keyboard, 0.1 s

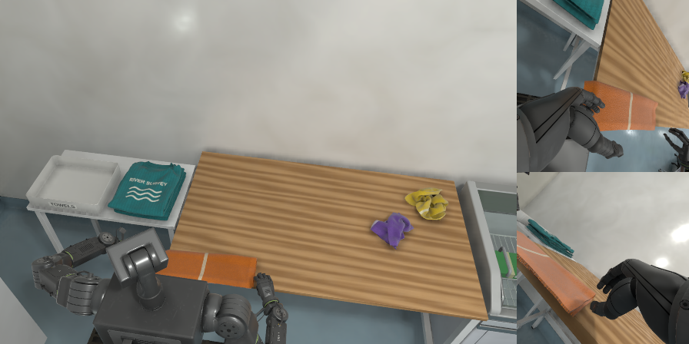R 46 1588 894, -25 71 65, -17 -70 70, 22, tips 13 22 104, 18 57 105, 3 57 105, -10 57 102, -24 59 92. L -396 1544 990, 92 16 -37, -13 -76 -64, 66, tips 13 0 105, 18 -78 106, 3 -78 106, -10 -79 103, -23 -79 90. Base. Camera 1651, 2 72 69, 100 -3 0

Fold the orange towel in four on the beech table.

L> d6 f1 w1 i3 e3 x1
